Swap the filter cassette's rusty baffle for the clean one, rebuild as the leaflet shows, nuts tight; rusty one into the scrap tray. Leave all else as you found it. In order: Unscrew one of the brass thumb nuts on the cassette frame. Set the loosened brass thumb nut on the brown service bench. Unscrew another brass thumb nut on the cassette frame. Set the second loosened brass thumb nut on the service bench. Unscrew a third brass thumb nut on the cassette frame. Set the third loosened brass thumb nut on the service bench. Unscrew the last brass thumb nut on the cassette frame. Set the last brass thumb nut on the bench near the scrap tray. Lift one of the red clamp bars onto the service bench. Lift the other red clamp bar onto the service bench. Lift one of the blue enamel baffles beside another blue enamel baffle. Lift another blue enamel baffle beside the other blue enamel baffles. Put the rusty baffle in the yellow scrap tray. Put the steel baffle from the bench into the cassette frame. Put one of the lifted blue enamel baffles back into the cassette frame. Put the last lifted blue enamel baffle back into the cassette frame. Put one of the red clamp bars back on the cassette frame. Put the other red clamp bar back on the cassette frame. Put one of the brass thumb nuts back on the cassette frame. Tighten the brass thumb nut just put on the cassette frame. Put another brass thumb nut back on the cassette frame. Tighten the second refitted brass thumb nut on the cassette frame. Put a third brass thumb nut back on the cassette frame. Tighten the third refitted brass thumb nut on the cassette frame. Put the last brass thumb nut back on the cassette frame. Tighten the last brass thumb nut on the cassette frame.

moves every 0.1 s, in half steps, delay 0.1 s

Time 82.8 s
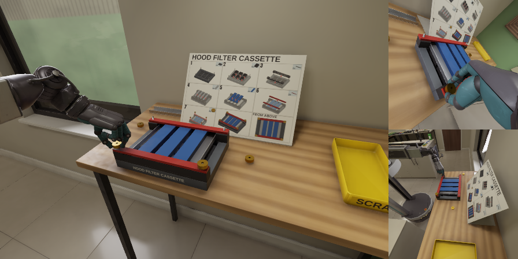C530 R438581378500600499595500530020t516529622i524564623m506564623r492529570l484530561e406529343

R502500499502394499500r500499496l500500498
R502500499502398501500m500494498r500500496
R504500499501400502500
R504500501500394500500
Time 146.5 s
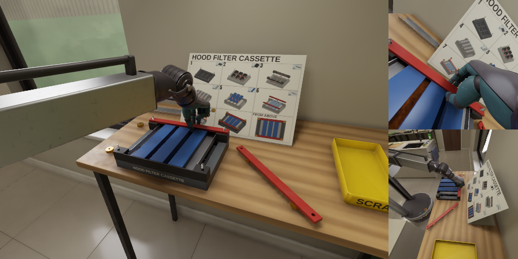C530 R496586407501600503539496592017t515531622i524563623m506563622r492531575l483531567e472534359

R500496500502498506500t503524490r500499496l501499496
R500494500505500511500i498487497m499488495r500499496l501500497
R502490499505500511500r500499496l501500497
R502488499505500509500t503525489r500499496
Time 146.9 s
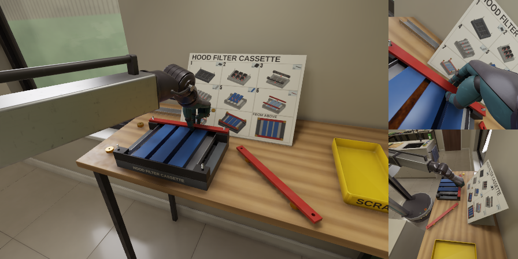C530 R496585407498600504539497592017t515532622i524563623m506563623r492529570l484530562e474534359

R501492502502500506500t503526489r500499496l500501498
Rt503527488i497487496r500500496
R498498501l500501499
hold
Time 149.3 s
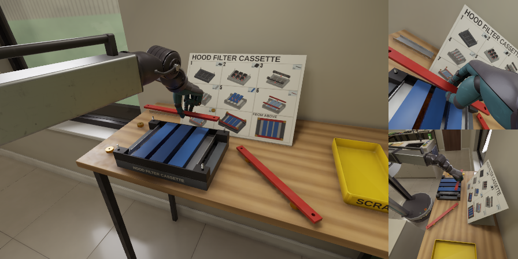C530 R487573407493599509557496582016t515532622i523563623m507563623r492528564l483531556e462523358

R361498508503586503500
R360500510505590503500
R360500510504590501500
R364500509504586501500
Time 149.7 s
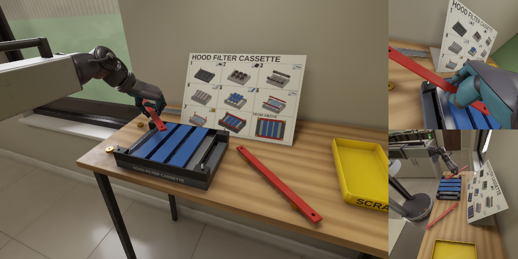C530 R462572409498599514592497539016t515532622i523563623m507563623r492528564l483531556e424523367

R384504508504574501500
R407514508502560501500
R436538507501542502500
R462560504498524501500
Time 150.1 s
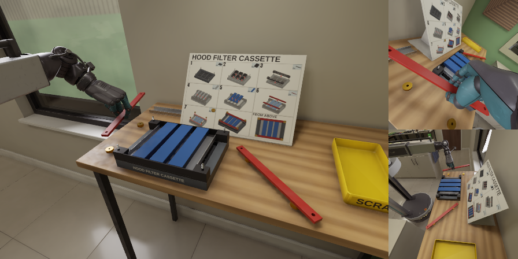C530 R435573411508598517598496480016t515532622i523563623m507563623r492528564l483531556e396525382

R482558503498512501500
R496544501
R502524499
hold
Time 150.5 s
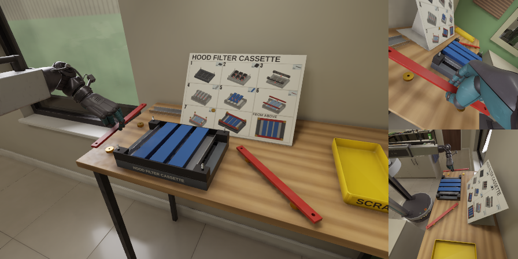C530 R427585412511598515593495463016t515532622i523563623m507563623r492528564l483531556e391535387

hold
hold
hold
R500508500501500502500
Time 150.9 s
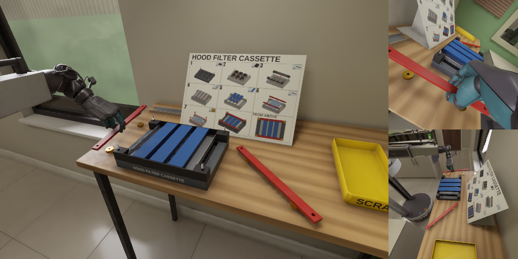C530 R427586412510598515593496463016t515532622i523563623m507563623r492528564l483531556e392536386

R500520500499502502500
R501534498497502503500
R501544498497502505500
R500536500
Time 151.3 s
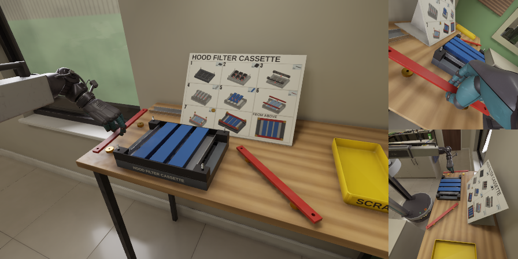C530 R427591411509599514593497463016t515532622i523563623m507563623r492528564l483531556e392539387

R500524500498502501500t503522491i499489497m499489495l500500501
Rt501508498i500496500m499496499r500500499l500500501
Rt500499500i500501500m500501500r500500501l501500500
Rr501500500l501500500
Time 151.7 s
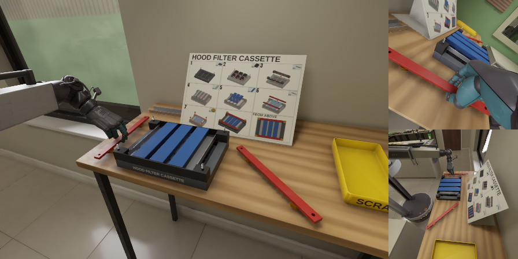C530 R427597411508599512592497461017t515531622i524563623m507563623r492528564l482531556e393544388

Ri499501500m500501500r500500499
Rt500500499m500501500r500500499
Rt500498500i500503500m500503500
Rt500493499i500507499m500507499r499500503l500500503
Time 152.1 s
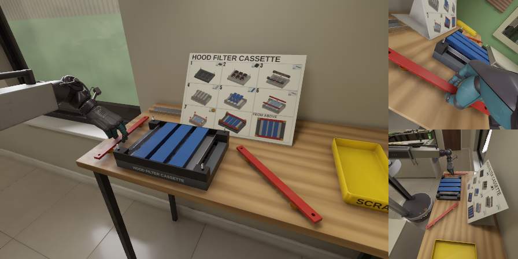C530 R427597411508599512592497461021t515529622i523565623m507565623r492528564l483531556e393544388

Rt500491500i501509500m500508500r499501506l500500508
Rt500494500i501506500m500505500l500500507
Rr500502509l500501509
hold
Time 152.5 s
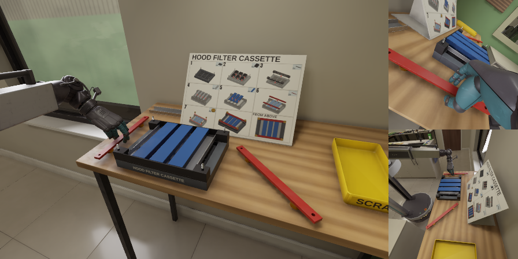C530 R427597411508599512592497461036t515522622i523573623m507573623r492529570l483530562e393544388

R502490501t500501500r500502506l500501505
R502476501t501500500m500501500l500502504
R500454500498500501500t500496500i500504499m500505500l500501502
R502436499496500501500t500493500i500507499m500507500l500501502
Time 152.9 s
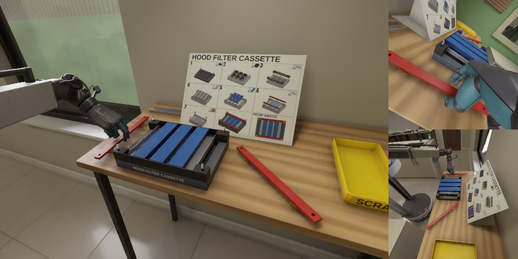C530 R427594411508599512592497461037t515522622i524573623m507573623r492531577l482531568e393542388

R508430498496500501500t500494500i500506500
R515430496494500502500
R534446487494500502500l500500501
R556468477494500502500
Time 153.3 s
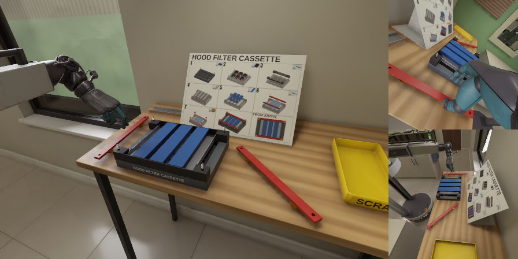C530 R429579410507599509592497462049t515516622i524580623m507580623r492531578l482532570e394529389

R578486467494502500500
R594496458492502500500
R602500454492500500500
R602502454492500500500
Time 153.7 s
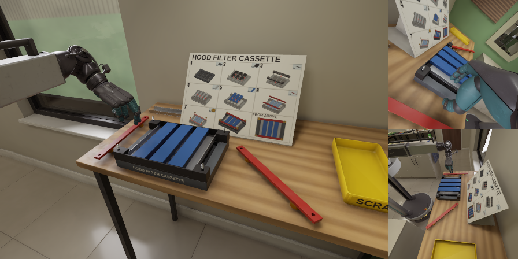C530 R445575403506600504592496461050t515515622i524580623m507580623r492531578l482532570e409525384

R583504463
R559506474496502501500
R535514484496502499500
R517522493498500499500
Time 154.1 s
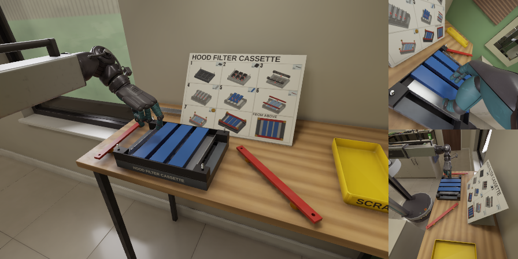C530 R463575394505600500592496461050t515515622i524580623m507580623r492531578l482532570e425525379

R506516498
hold
hold
R501510502
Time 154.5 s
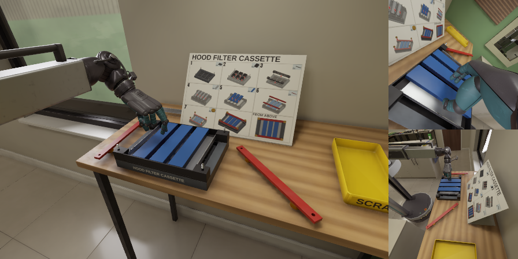C530 R465579393505600498592495461050t515515622i524580623m507580623r492531578l482532570e426528378

R501522502
R501528502
R500530500498502501500t500501500i500502500m499498500
R500526500t500505500i500498500m499495500
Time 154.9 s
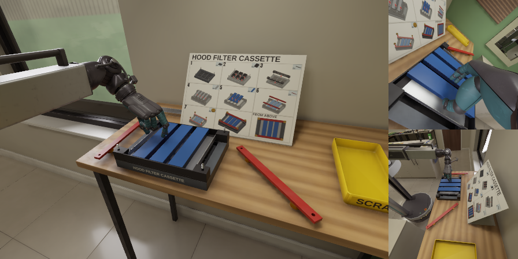C530 R465583393505600498592495461050t515515622i524580623m507580623r492531578l482532570e426532378

R501520502500500500500i500494500m500495500
R502510499i500491500m501500500
R504504499i500497500m500501500
Rt500496500i499500500m500501500
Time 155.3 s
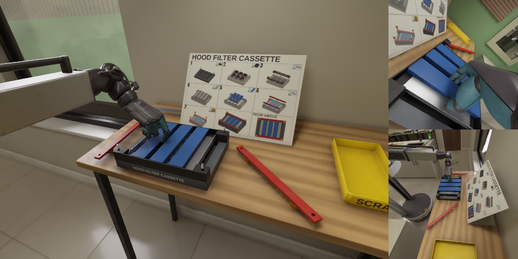C530 R465587393505600498592494460043t515519622i524576623m507577623r492531578l482532570e427535379

Rt500502499i499494499m499496499r500500499
Rt501509498i499490499m500493499r500499496l501500497
Rt501514497i499488498m500491498l502499496
R500498500r500499496
R501490502t501514497i499488498m500493498r500499496l502499496
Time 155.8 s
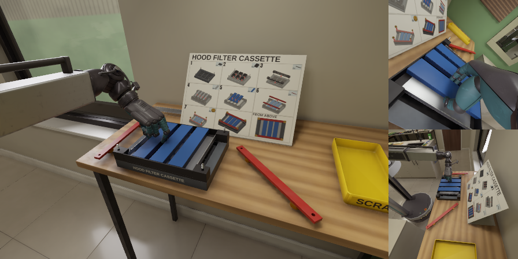C530 R466587393505600498592495460040t515519621i524574623m506575623r492531576l482532568e427536379

R499480502i499489499r500499496l501499496
R498468501r500499496l501499496
R498458501r500499496l501499496
R500458500r500499496l501500497
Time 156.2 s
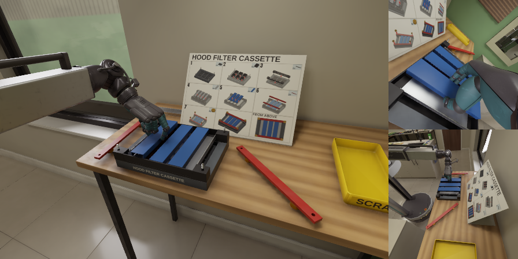C530 R465583393505600498592495460040t515519622i524573623m507574622r492530572l483530563e427532379

R502468499
R502482499t501515497m499494499r500499496l500501498
R500492500
Rr500500496l500501498
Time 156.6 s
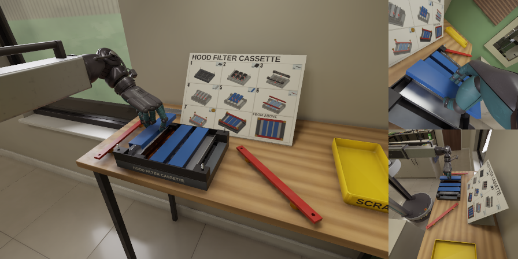C530 R465576393505600498592495460039t515519622i524573623m506574622r492529568l484530559e427526378

hold
R502498501
R508490498t502515497r500500497
R519484493
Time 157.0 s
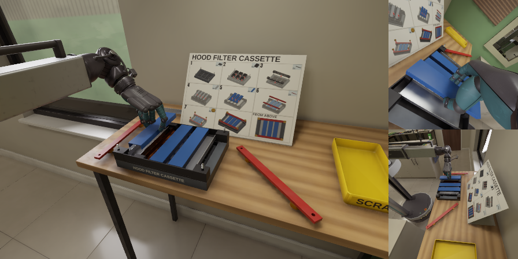C530 R465576393505600498592495460040t515519622i524573623m506573623r492529565l483531557e427526379

R541488483
R566494474502500499500
R595498462
R614500453501500498500
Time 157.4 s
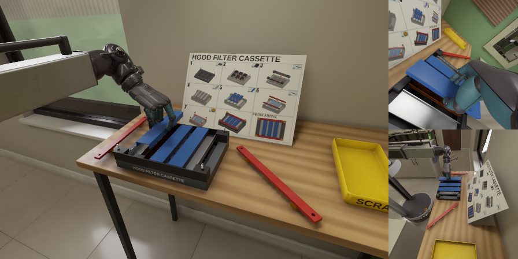C530 R474574389505600498592495460040t515519622i524573623m506573623r492528564l483531557e435524375

R608500457501502498500
R590504464
R564522475502500499500
R539540483
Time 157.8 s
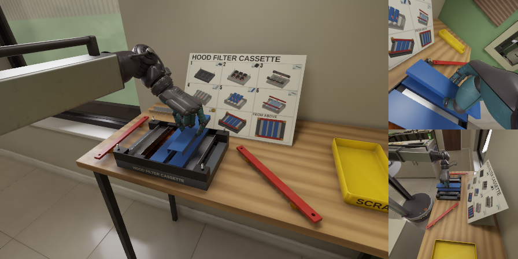C530 R497574380505600499591495460040t515519622i524573623m506573623r492528564l483531557e454525367

R517542493
R504532499t501512498i499493499m500496499
R501518502t500504500i500498500m500499500r500500499
Rt500499500i500501500m500501500r500500501
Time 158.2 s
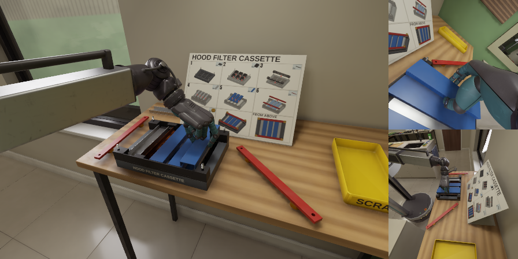C530 R502582377505600500591495460040t515519622i524573623m506573623r492528564l483531557e459532365

Rr499500500
Rt500499500i500501500m500501500r500500499
Ri500501500m500501500r500500499
Rt500497500i500503500m500503500
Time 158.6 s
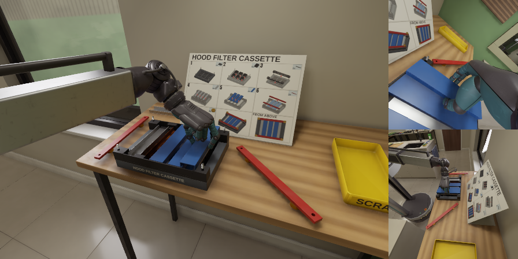C530 R503583377506600500591495460043t515516622i524574623m506575623r492528565l483531557e459532365

Rt500494500i500507500m500507500r500500503l500500503
Ri500509500m500507500r499501506l499500505
Rt500497500l499501510
R498496501t501500500i500503499r499503506l500500506
